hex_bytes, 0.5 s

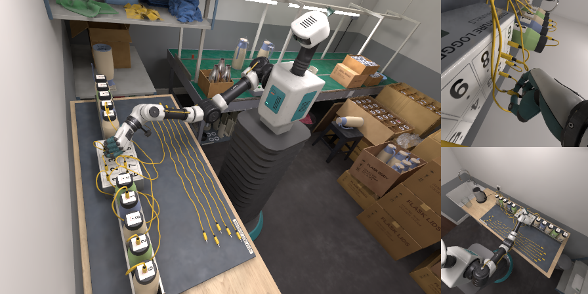R -321 710 616, -84 40 -36, 39 0 -92, 0, tips 18 37 106, 19 58 107, 7 45 63, -10 43 56, -22 42 51. Base. Camera 870, 15 68 71, 98 -21 0

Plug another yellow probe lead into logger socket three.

91B7DB8F67F07AA827FFF800800800800800800800800800800800800800800800800800800
